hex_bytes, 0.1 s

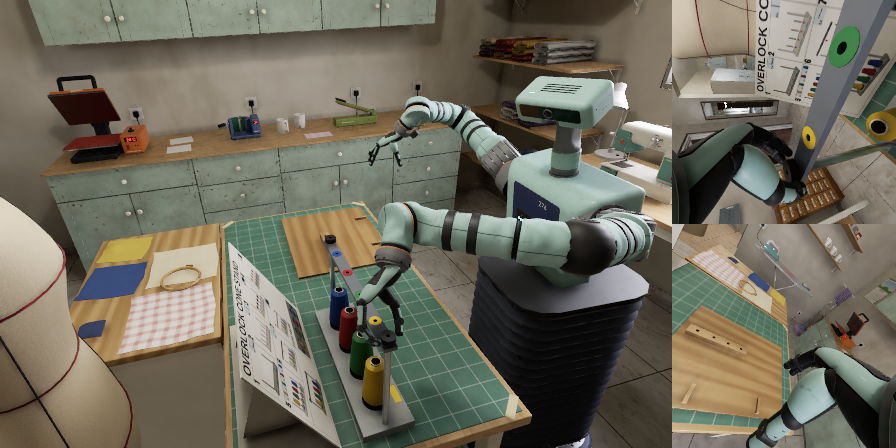R 151 466 1268, 0 100 0, -97 0 24, 81, tips 13 -10 103, 18 89 104, 3 90 105. L 67 491 493, 29 77 -57, 89 0 45, 34, tips 13 -16 104, 20 -63 106, 6 -62 105. Base. Camera 1607, -2 48 88, 100 4 0

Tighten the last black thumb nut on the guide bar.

8008008008008008000008008008008008008008008008007FE7FC7F67817FC754951800800800800800800800800800800800800
